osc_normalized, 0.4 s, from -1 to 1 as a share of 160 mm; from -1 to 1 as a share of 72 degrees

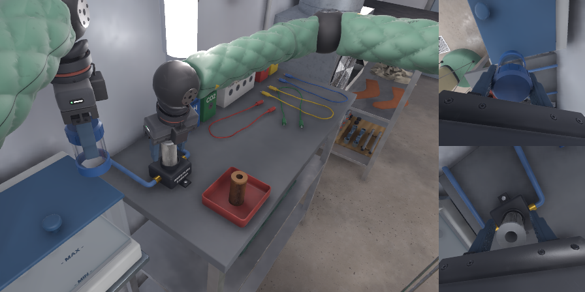R 761 88 81, 24 -7 -97, -29 -96 0, 62. L 755 279 232, -1 0 -100, 89 -46 -1, 55. Base. Camera 355 485 562, 42 -65 -64, -81 -58 6

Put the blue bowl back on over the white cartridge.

[-0.014, -0.003, 0.230, 0.000, 0.000, 0.000, -0.13, 0.000, 0.000, 0.000, 0.000, 0.000, 0.000, 0.19, 0.000, 0.000, 0.000]
